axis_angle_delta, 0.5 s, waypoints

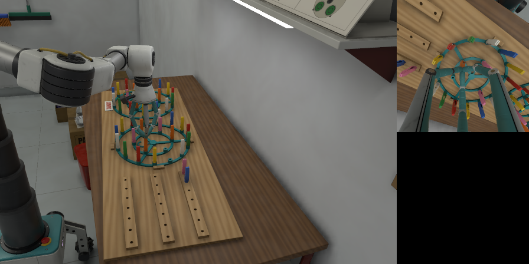R 531 -107 102, 2 0 -100, -3 100 0, 0, tips 0 -7 200, 6 1 197, -5 1 197. Base. Camera 436 -1111 769, 24 81 -54, 97 -24 7

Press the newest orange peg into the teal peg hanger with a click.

position: -0.2 -0.2 -1.9; rotation: -0.26 0.96 -0.07 0.7; thumb: 0.0 0.9 -0.3; index: -0.3 0.1 0.1; middle: 0.2 0.0 0.1
base: 0.0 0.0 0.0
